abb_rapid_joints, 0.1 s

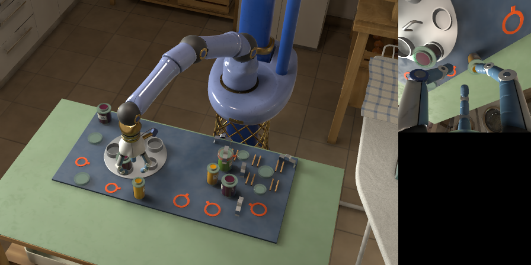R joints 23 56 5 51 -5 73 -45, 638 -219 137, 0 0 -100, 90 44 0, 49, tips 0 -33 146, 28 16 146, -29 16 146. Torso joints 536. Base. Camera 1719 328 1537, -67 -20 -72, -31 95 3
MoveAbsJ [23.0,56.4,5.2,51.4,-4.6,72.6,-44.9], vmax, fine, tool0;
g_MoveTo 49.4;
Set_thumb [0.0,-32.9,146.0];
Set_index [28.1,16.0,145.9];
Set_middle [-28.6,16.4,145.6];
Set_torso [535.5];
Set_base [0.0,0.0,0.0];

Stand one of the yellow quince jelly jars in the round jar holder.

MoveAbsJ [20.7,59.8,5.3,46.2,-4.6,74.2,-43.0], vmax, fine, tool0;
g_MoveTo 53.7;
Set_thumb [0.0,-34.8,147.0];
Set_index [30.1,17.6,146.9];
Set_middle [-30.2,17.9,146.7];
Set_base [0.2,0.2,0.0];
